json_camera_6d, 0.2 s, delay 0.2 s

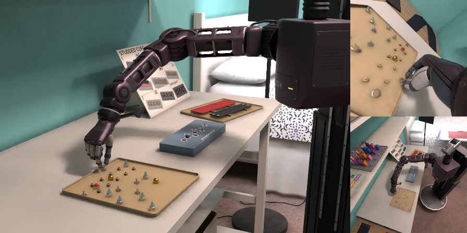R -199 128 1179, 0 96 28, -46 25 -85, 6, tips 13 26 104, 13 53 105, 6 37 62, -8 33 55, -18 33 50. Base. Camera 475, 0 -96 -27
{"arm": {"position": [-0.199, 0.128, 1.179], "rotation": [0.886, 0.126, -0.446, -0.464, 0.247, -0.851], "gripper": 0.006, "thumb": [0.013, 0.026, 0.104], "index": [0.013, 0.053, 0.105], "middle": [0.006, 0.037, 0.062], "ring": [-0.008, 0.033, 0.055], "little": [-0.018, 0.033, 0.050]}, "base": [0.000, 0.000, 0.000]}

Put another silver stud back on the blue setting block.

{"arm": {"position": [-0.199, 0.137, 1.182], "rotation": [0.884, 0.127, -0.450, -0.467, 0.246, -0.849], "gripper": 0.006, "thumb": [0.013, 0.026, 0.104], "index": [0.013, 0.053, 0.105], "middle": [0.005, 0.037, 0.061], "ring": [-0.008, 0.034, 0.055], "little": [-0.018, 0.033, 0.049]}, "base": [0.000, 0.000, 0.000]}
